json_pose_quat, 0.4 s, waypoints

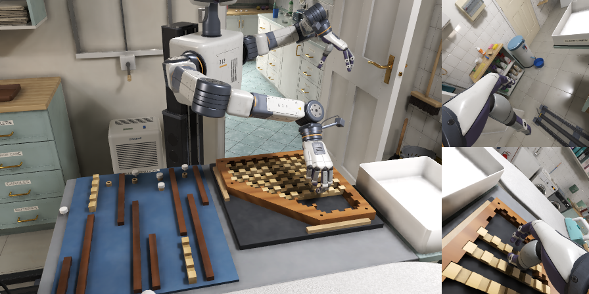R 630 -233 64, -1 -5 -100, 74 -67 3, 23, tips 14 28 124, 24 66 125, 6 66 125, -10 41 61, -22 41 55. L 451 300 279, 0 0 -100, -96 -30 0, 96, tips 15 12 123, 21 -106 124, 4 -106 125, -13 -107 122, -28 -104 102. Base. Camera 921 -1163 700, -51 72 -48, 81 58 1
{"right": {"position": [0.630, -0.233, 0.064], "rotation": [0.020, 0.914, 0.405, -0.013], "gripper": 0.023, "thumb": [0.014, 0.028, 0.124], "index": [0.024, 0.066, 0.125], "middle": [0.006, 0.066, 0.125], "ring": [-0.010, 0.041, 0.061], "little": [-0.022, 0.041, 0.055]}, "left": {"position": [0.451, 0.300, 0.279], "rotation": [0.001, -0.805, 0.593, -0.002], "gripper": 0.096, "thumb": [0.015, 0.012, 0.123], "index": [0.021, -0.106, 0.124], "middle": [0.004, -0.106, 0.125], "ring": [-0.013, -0.107, 0.122], "little": [-0.028, -0.104, 0.102]}, "base": [0.000, 0.000, 0.000]}

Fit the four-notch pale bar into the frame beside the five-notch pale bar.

{"right": {"position": [0.570, -0.298, 0.092], "rotation": [0.015, 0.950, 0.312, -0.011], "gripper": 0.024, "thumb": [0.015, 0.028, 0.124], "middle": [0.006, 0.067, 0.125], "ring": [-0.010, 0.041, 0.065], "little": [-0.021, 0.039, 0.059]}}
